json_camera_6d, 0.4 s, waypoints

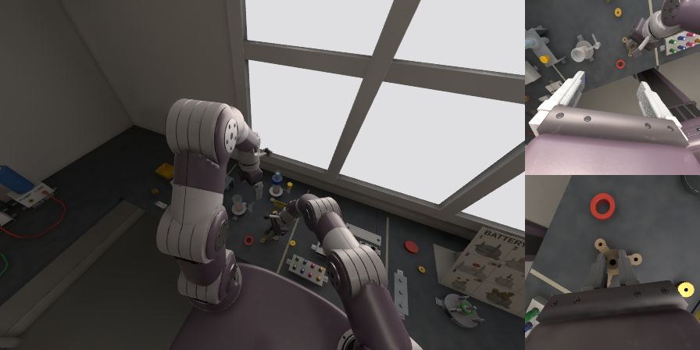R 30 294 916, -49 66 57, -22 -73 65, 23. L -45 50 719, 0 67 75, 53 63 -56, 94. Base. Camera 913, 0 -66 -75
{"right": {"position": [0.030, 0.294, 0.916], "rotation": [-0.845, -0.191, -0.500, -0.221, -0.727, 0.650], "gripper": 0.023}, "left": {"position": [-0.045, 0.050, 0.719], "rotation": [0.847, -0.394, 0.356, 0.531, 0.633, -0.563], "gripper": 0.094}, "base": [0.000, 0.000, 0.000]}

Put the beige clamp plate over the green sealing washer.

{"right": {"position": [0.042, 0.259, 0.868], "rotation": [-0.902, -0.273, -0.334, -0.051, -0.700, 0.712], "gripper": 0.018}, "left": {"position": [-0.045, 0.050, 0.719], "rotation": [0.847, -0.394, 0.356, 0.531, 0.634, -0.562], "gripper": 0.094}, "base": [0.000, 0.000, 0.000]}
